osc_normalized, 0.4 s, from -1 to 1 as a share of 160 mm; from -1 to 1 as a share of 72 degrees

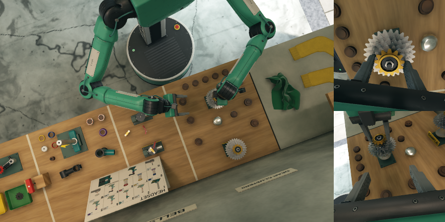R 575 -143 205, 30 75 -59, 93 -38 0, 77. L 619 41 140, 0 0 -100, 86 -51 0, 57. Base. Camera 652 -293 1457, -8 4 -100, 48 88 0

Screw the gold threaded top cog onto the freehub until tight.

[0.000, 0.000, 0.000, 0.000, 0.000, 0.000, -0.41, -0.002, 0.003, -0.001, 0.001, 0.007, -0.659, 0.15, 0.000, 0.000, 0.000]
